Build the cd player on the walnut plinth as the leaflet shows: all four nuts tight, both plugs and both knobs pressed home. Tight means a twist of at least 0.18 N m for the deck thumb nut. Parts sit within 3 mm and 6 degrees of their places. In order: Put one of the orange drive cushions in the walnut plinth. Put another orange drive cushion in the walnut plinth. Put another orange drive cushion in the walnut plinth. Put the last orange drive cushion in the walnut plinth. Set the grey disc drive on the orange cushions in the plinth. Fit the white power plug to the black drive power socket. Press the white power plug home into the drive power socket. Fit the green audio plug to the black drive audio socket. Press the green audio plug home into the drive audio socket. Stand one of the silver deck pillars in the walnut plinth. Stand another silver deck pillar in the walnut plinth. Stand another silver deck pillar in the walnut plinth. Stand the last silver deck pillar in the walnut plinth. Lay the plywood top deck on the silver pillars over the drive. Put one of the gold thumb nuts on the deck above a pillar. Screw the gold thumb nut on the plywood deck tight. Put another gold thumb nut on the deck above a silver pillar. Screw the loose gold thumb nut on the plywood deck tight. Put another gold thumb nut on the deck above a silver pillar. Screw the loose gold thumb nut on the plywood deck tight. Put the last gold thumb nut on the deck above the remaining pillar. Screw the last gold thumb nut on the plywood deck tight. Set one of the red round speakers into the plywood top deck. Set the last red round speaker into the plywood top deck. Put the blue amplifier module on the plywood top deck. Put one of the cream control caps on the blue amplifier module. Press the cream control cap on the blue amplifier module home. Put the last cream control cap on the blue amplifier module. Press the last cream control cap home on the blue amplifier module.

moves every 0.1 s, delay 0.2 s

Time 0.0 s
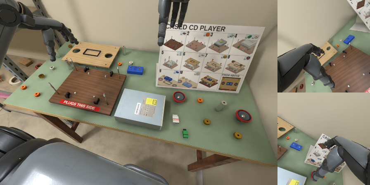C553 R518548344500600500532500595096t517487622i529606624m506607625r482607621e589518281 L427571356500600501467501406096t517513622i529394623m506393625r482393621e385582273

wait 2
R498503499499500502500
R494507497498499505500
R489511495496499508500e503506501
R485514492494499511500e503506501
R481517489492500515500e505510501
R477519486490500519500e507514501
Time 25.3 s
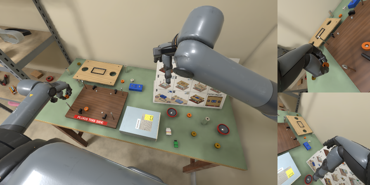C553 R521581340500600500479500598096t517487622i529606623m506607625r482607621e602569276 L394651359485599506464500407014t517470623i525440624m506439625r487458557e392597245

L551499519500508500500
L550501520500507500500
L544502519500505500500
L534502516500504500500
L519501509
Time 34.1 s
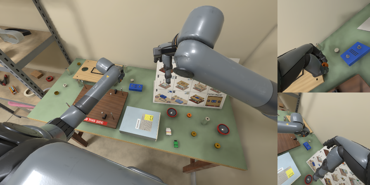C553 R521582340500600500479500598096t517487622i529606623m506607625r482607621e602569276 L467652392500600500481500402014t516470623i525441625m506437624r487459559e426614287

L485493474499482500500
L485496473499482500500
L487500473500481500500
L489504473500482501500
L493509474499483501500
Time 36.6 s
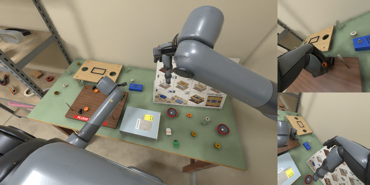C553 R521582340500600500479500598096t517487622i529606623m506607625r482607621e602569276 L454658370501600503543503410014t516470623i525441625m506438624r487458557e430622263

L500505500
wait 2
Lt501491498i500506498m500504498
Lt500497499i500502499m500502499
L500500500t500501500i500499500m500499500
Lt500501500i500499500
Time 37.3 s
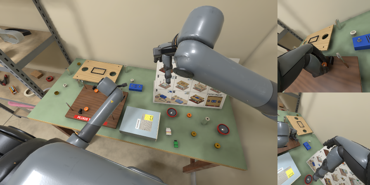C553 R521582340500600500479500598096t517487622i529606623m506607625r482607621e602569276 L455659370501600503543503410014t516470623i525441625m506438624r487458557e430622263

Lt500501500i500498500m500498500
Lt500502500i500498500m500497500
L500499500t500506500i501492500m500494500r500501501
L500496499t501511500i501488500m500491500r500501505
L502482499500501500500t501508500
L505467499500502500500t501503500r500501506
L514459497500507500500r500501505e497498510
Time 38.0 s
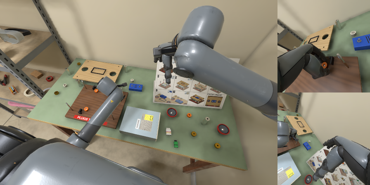C553 R521582340500600500479500598096t517487622i529606623m506607625r482607621e602569276 L455658370501600503543502410033t516479623i526430625m506429624r487459560e430622262

L525459495500512500500t500499500r500501504
L534465492499516500500r500500503
L539472490499518500500
L542479489499518500500
L543486488499518500500
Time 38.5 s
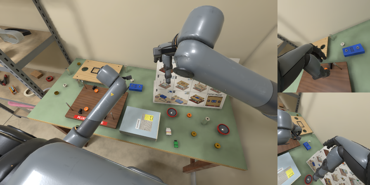C553 R521581340500600500479500598096t517487622i529606623m506607625r482607621e602569276 L469636366501600503521502402037t517480623i526427625m506426624r487460566e431622268

L545493486500518499500
L547499485500518499500e505500507
L549504484500518500500
L548509484499518500500
L548512484499518500500
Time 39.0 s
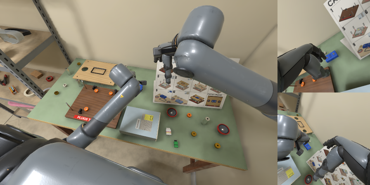C553 R521581340500600500479500598096t517487622i529606623m506607625r482607621e602569276 L491633360502600502490502401037t517480623i526427625m506426624r487460567e433622272

L548514483500517500500
L548514483500516499500
L547515483499516499500
L547515483500517500500
L548515483500517500500
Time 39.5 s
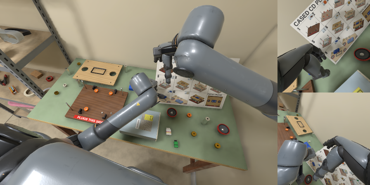C553 R521581340500600500479500598096t517487622i529606623m506607625r482607621e601569276 L518640351501600500459501409037t517480623i526427625m506426624r487460567e440622275

L548513484500517499500
L549511484500517499500e514492521
L549510484500518500500e514488528
L548510484500518500500e516486531
L548509484500518499500e519484531
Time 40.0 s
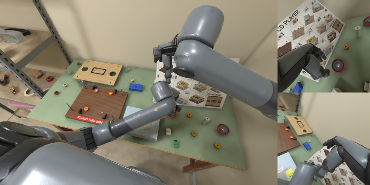C553 R521581340500600500479500598096t517487622i529606623m506607625r482607621e601569276 L544647342500600500432500427037t517480623i526427625m506426624r487460567e449620283

L547508485500517499500e521479534
L541508488499515499500e520477532
L531508491499512500500e518482522
L517505495500507499500e511491510
L506502498
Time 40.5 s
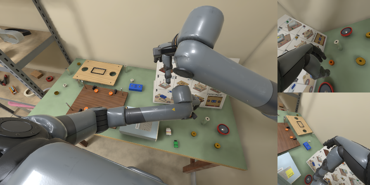C553 R521582340500600500479500598096t517487622i529606623m506607625r482607621e601569276 L569653335499600500413499451037t517480623i526427625m506426624r487460567e459610300

L500500500
L499499500500500500500
hold
hold
L503512502
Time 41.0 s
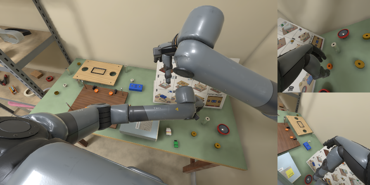C553 R521581340500600500479500598096t517487622i529606623m506607625r482607621e602569276 L572654334500600500411500455037t517480623i526427625m506426624r487460567e462608303

L505524503
L504527502
L502522501
L500513500
hold
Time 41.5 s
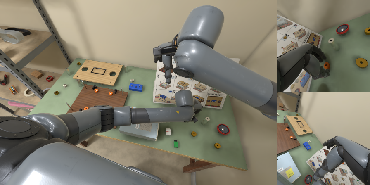C553 R521581340500600500479500598096t517487622i529606623m506607625r482607621e601569276 L573663335500600500411500455037t517480623i526427625m506426624r487460567e465608301

hold
hold
L500502500
L500503500
L500503499
hold
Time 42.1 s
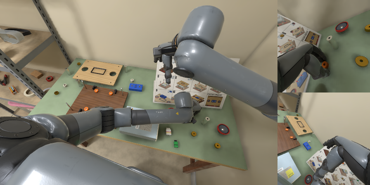C553 R521581340500600500479500598096t517487622i529606623m506607625r482607621e602569276 L573665335500600500411500455037t517480623i526427624m506426624r487460567e465609300

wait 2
L500501500t500495500i500504500m500505500
L500499500
Li500505500
Lt500496500i500505500m500505500
Lt500497500i500504500m500505500
Lt500497500i500504500
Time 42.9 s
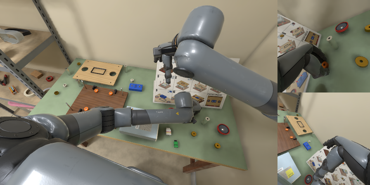C553 R521581340500600500479500598096t517487622i529606623m506607625r482607621e601569276 L573665335500600500411500455028t517475623i526431624m506431624r487460567e465609300

L501500500t500496500i500505500m500505500
Lm500505500
L500500500t500496500i500505500m500505500
Lt500501500i500505500m500499500
Lt500499500i500501500m500501500
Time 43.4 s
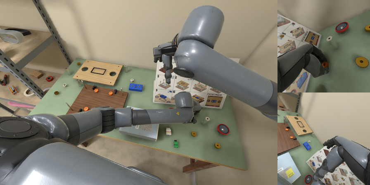C553 R521581340500600500479500598096t517487622i529606623m506607625r482607621e601569276 L574665335500600500411500455018t517472624i525437625m506438625r487460567e466609300

Lt501493498i500502499m500503498r500500499
L500501500t501488497i500503498m500506498r500500497
Lt501490498i500503499m500504499
L499498500t501490498m500505499r500500497
L496484500i500504499m500505498r500500497
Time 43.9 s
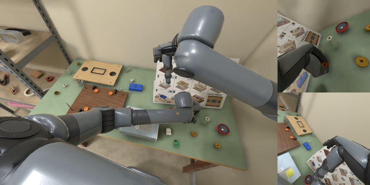C553 R521581340500600500479500598096t517487622i529606623m506607625r482607621e602569276 L573665335500600500411500455015t517471623i525439624m506439624r487460565e466609300

L489470501500501500500t500492498r500500497
L474468502500502500500r500500497
L460473503500502500500t501490497i500505498r500500497
L452478503499502500500t501489497m500506497
L449482503499502500500t501487496i500506498m500507497r500499497e451495504
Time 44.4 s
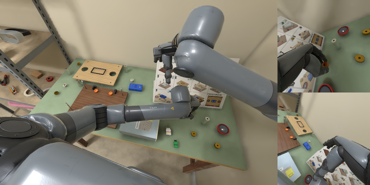C553 R521581340500600500479500598096t517487622i529606623m506607625r482607621e601569276 L565654335500600500410500456015t517470623i525439624m506438625r487460561e458609302

L449485504499502500500
L449486505
L448488506500501501500t501488497r500499499
L447490507
L447492508
